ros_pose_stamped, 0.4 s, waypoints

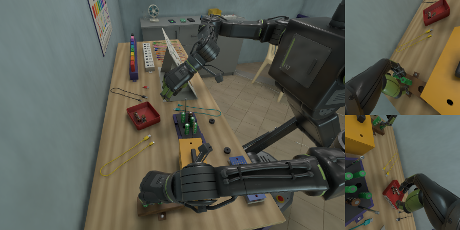R 576 -59 161, 23 -38 -90, 86 52 0, 28, tips 15 25 125, 24 68 125, 6 68 125, -10 40 66, -21 39 60. L 671 290 69, 0 0 -100, -79 61 0, 27, tips 15 -26 125, 23 -68 126, 6 -68 126, -10 -40 66, -22 -39 60. Base. Camera 671 503 566, -13 -73 -67, -98 18 0
right_pose: {position: {x: 0.5764, y: -0.0587, z: 0.1614}, orientation: {x: 0.478, y: 0.848, z: -0.114, w: 0.198}}
right_gripper: {position: 0.0276}
right_thumb: {thumb_x: 0.0146, thumb_y: 0.0255, thumb_z: 0.1247}
right_index: {index_x: 0.0236, index_y: 0.0683, index_z: 0.1253}
right_middle: {middle_x: 0.0063, middle_y: 0.0680, middle_z: 0.1252}
right_ring: {ring_x: -0.0099, ring_y: 0.0402, ring_z: 0.0659}
right_little: {little_x: -0.0211, little_y: 0.0387, little_z: 0.0599}
left_pose: {position: {x: 0.6706, y: 0.2900, z: 0.0685}, orientation: {x: 0.443, y: -0.897, z: 0.001, w: 0.002}}
left_gripper: {position: 0.0271}
left_thumb: {thumb_x: 0.0148, thumb_y: -0.0259, thumb_z: 0.1245}
left_index: {index_x: 0.0234, index_y: -0.0679, index_z: 0.1257}
left_middle: {middle_x: 0.0059, middle_y: -0.0682, middle_z: 0.1258}
left_ring: {ring_x: -0.0099, ring_y: -0.0398, ring_z: 0.0659}
left_little: {little_x: -0.0216, little_y: -0.0389, little_z: 0.0599}
base: {forward: 0.0000, left: 0.0000, turn_left: 0.000}

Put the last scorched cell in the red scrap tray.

right_pose: {position: {x: 0.4958, y: -0.0383, z: 0.1389}, orientation: {x: 0.428, y: 0.886, z: -0.081, w: 0.161}}
right_gripper: {position: 0.0273}
right_thumb: {thumb_x: 0.0147, thumb_y: 0.0255, thumb_z: 0.1247}
right_index: {index_x: 0.0235, index_y: 0.0681, index_z: 0.1253}
right_middle: {middle_x: 0.0063, middle_y: 0.0683, middle_z: 0.1253}
right_ring: {ring_x: -0.0099, ring_y: 0.0405, ring_z: 0.0652}
right_little: {little_x: -0.0208, little_y: 0.0386, little_z: 0.0600}
left_pose: {position: {x: 0.6702, y: 0.2899, z: 0.0686}, orientation: {x: 0.443, y: -0.896, z: 0.001, w: 0.002}}
left_gripper: {position: 0.0275}
left_thumb: {thumb_x: 0.0149, thumb_y: -0.0257, thumb_z: 0.1245}
left_index: {index_x: 0.0232, index_y: -0.0677, index_z: 0.1259}
left_middle: {middle_x: 0.0058, middle_y: -0.0684, middle_z: 0.1258}
left_ring: {ring_x: -0.0100, ring_y: -0.0398, ring_z: 0.0658}
left_little: {little_x: -0.0214, little_y: -0.0389, little_z: 0.0600}
